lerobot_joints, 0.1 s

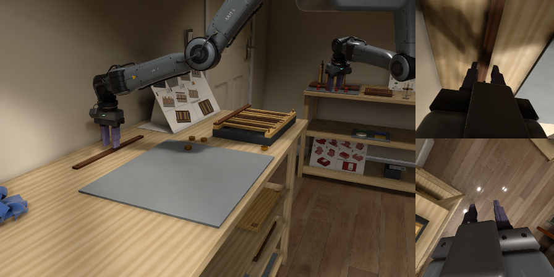R joints -14 8 10 114 -5 -83 3, 408 -378 144, 29 -20 -94, -10 -98 18, 40. L joints 16 26 47 48 -22 -76 -82, 365 668 32, 0 0 -100, -78 -63 0, 34. Torso joints 668. Base. Camera -882 873 469, 86 -40 -32, -42 -91 0
{"right_j1.pos": -14.0, "right_j2.pos": 8.1, "right_j3.pos": 10.1, "right_j4.pos": 114.1, "right_j5.pos": -4.5, "right_j6.pos": -83.1, "right_j7.pos": 2.7, "right_grip.pos": 43, "left_j1.pos": 15.6, "left_j2.pos": 25.7, "left_j3.pos": 46.8, "left_j4.pos": 47.8, "left_j5.pos": -21.8, "left_j6.pos": -76.3, "left_j7.pos": -81.5, "left_grip.pos": 36, "t1.pos": 668.5, "forward.pos": 0.0, "left.pos": 0.0, "turn_left.pos": 0.0}

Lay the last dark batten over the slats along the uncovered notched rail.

{"right_j1.pos": -14.0, "right_j2.pos": 8.1, "right_j3.pos": 10.1, "right_j4.pos": 114.1, "right_j5.pos": -4.5, "right_j6.pos": -83.1, "right_j7.pos": 2.7, "right_grip.pos": 43, "left_j1.pos": 16.2, "left_j2.pos": 26.5, "left_j3.pos": 45.2, "left_j4.pos": 43.9, "left_j5.pos": -20.7, "left_j6.pos": -73.2, "left_j7.pos": -81.9, "left_grip.pos": 36, "t1.pos": 668.5, "forward.pos": -0.1, "left.pos": -0.1, "turn_left.pos": 0.0}
